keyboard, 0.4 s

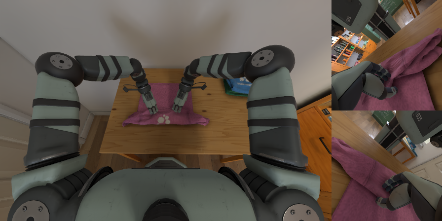R 82 540 322, 0 100 0, -49 0 -87, 27, tips 13 20 104, 18 59 106, 4 59 105, -11 60 102. L -88 543 313, 0 100 -1, -52 1 85, 27, tips 12 -20 105, 18 -60 106, 4 -59 105, -10 -60 102. Base. Head 0 60. Camera 562, 0 87 49, 100 0 0

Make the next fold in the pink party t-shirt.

R> f5 x1 L> f5 x1
